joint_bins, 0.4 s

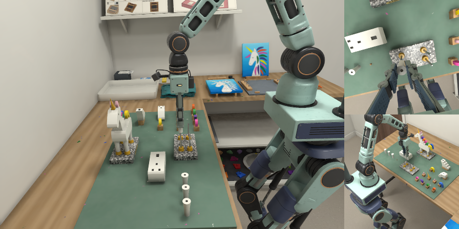R joints 0 22 7 116 -4 42 8, 455 40 158, 0 0 -100, 2 -100 0, 21. Torso joints 379. Base. Camera 453 825 547, 3 -91 -42, -100 -2 -4

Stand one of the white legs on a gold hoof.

128 131 128 129 128 125 128 28 128 128 128 128
